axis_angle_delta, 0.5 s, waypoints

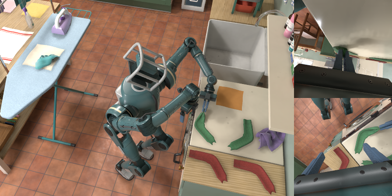R 350 35 1105, 0 0 -100, 0 100 0, 110. L 360 270 886, 27 -77 -58, 94 33 0, 5. Base. Camera 739 -856 2458, -37 49 -79, 79 61 0

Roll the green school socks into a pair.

right position: 0.0 0.0 0.0
left position: 2.8 -2.8 8.2; rotation: 0.37 -0.79 -0.49 3.3; gripper: 0.5
base: 0.0 0.0 0.0
